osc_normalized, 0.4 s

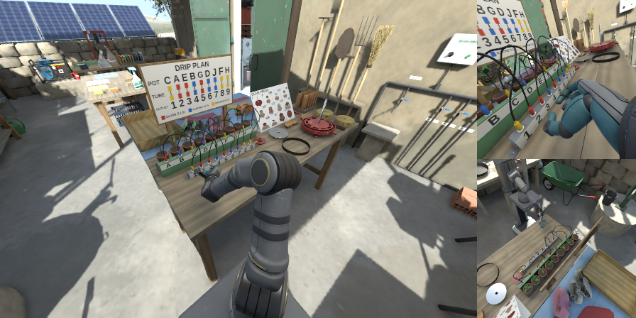R 559 -148 956, 88 12 -46, 14 -99 0, 11, tips 15 23 90, 14 57 91, 5 37 62. Base. Head -39 39. Camera 6 105 1507, 60 -48 -63, -63 -78 0

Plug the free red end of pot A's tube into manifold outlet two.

[-0.231, 0.005, 0.060, -0.010, 0.139, 0.004, 0.71, 0.000, 0.000, 0.000, 0.000, 0.000, 0.000, 0.000, 0.000, 0.000, 0.000, 0.000, 0.000, 0.000, 0.000]
